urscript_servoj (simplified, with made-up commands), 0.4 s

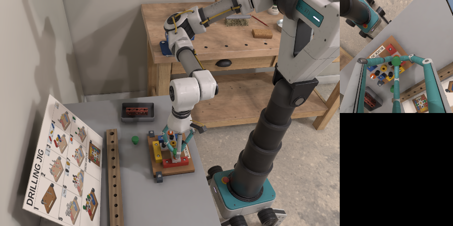R joints 59 20 -88 112 59 -92 75, 434 53 103, 0 1 -100, 96 27 0, 22, tips 0 -18 198, 15 8 199, -14 10 198. Torso joints 497. Camera 660 639 944, -21 -67 -72, -97 25 5
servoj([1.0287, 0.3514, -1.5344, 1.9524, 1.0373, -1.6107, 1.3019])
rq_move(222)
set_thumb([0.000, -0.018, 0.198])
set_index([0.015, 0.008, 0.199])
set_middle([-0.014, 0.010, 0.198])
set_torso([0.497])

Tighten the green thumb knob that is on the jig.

servoj([0.8736, 0.3156, -1.3730, 1.9396, 0.9279, -1.7498, 2.2817])
rq_move(244)
set_thumb([0.000, 0.002, 0.191])
set_index([-0.010, -0.006, 0.187])
set_middle([0.008, -0.008, 0.187])
